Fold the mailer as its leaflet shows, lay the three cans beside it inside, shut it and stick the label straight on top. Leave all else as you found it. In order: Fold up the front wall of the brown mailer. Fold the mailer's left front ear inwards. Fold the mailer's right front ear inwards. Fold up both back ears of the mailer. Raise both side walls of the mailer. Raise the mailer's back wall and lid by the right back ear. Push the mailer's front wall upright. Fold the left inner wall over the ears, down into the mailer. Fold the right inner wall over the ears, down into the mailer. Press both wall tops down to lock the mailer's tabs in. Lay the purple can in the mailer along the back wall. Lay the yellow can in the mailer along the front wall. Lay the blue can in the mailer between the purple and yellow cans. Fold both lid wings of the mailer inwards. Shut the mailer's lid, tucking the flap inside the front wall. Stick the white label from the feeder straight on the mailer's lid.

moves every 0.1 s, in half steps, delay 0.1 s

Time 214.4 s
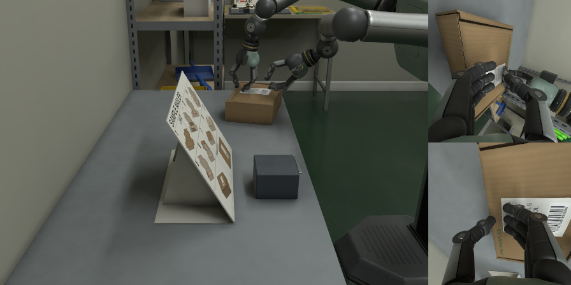C523 R527628684480598505595521475013t500484645i523514646m500515646r477514646e600534721 L550617661421558520444419515016t500517645i523485647m500484647r477485647e597553579

R558512485500500491500i500507502 L414470424498500490500
R560510486500500491500 L416470425498500490500
R560510486498500490500i500507502 L429474435497502492500
R560510486498500490500 L445480452499502493500
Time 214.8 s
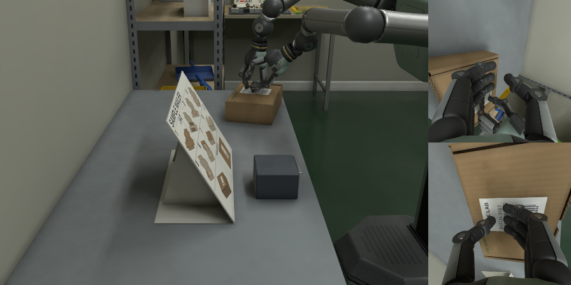C523 R539629681486599504596515474014t500484645i523515646m500515646r477514646e602532725 L530610643427565519437424517016t500517645i523485647m500484647r477485647e602549558

R559510488498500490500r500507502 L469488472
R553504490499500493500m500506502
R537484493498500495500m500505502e505486503 L502498501
R516462503
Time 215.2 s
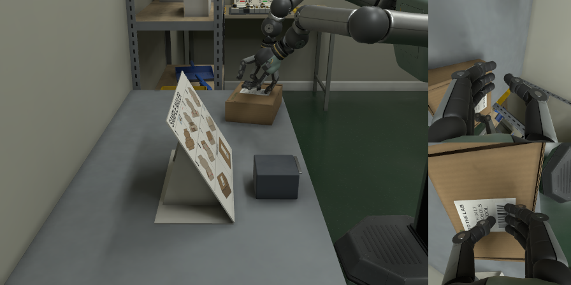C523 R549628679491600502596509474019t500484645i523520648m500520648r477520648e603530729 L526609640428566520436425517016t500517645i523485647m500484647r477485647e603549556

R502446523i500497499m500497499r500497499
R497442547i500495498m500495498r500495498
R494442568m500495498
R491442580i500497499r500497499
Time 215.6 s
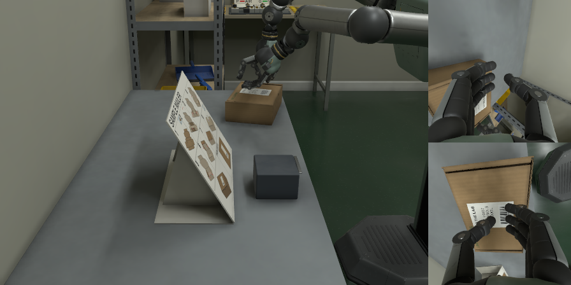C523 R548618686491600502596509474016t500484645i523517647m500517647r477517647e606526732 L526609639428566520436425517016t500517645i523485647m500484647r477485647e603548556

R492450574
R492460558m500499500
R497478530
R501492507
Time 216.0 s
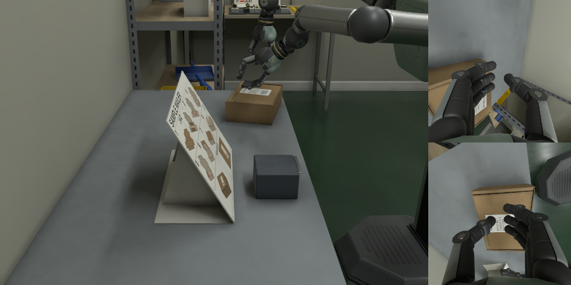C523 R546608700491600502596509474014t500484645i523515646m500515647r477515646e613521741 L526609640428566519436425517016t500517645i523485647m500484647r477485647e603548556

hold
hold
hold
hold
hold
